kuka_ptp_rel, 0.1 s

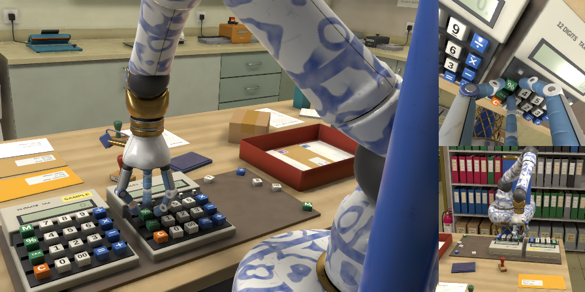R joints -60 41 -46 111 42 46 72, 454 179 75, 0 1 -100, 14 -99 -1, 30, tips 0 -21 146, 19 11 146, -22 12 146. Torso joints 531. Base. Camera -241 437 487, 80 -48 -36, -49 -87 6

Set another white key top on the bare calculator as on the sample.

PTP_REL {A1 1.50, A2 -0.87, A3 -0.41, A4 0.66, A5 -0.61, A6 0.05, A7 -1.70}
GRIP(31.0)
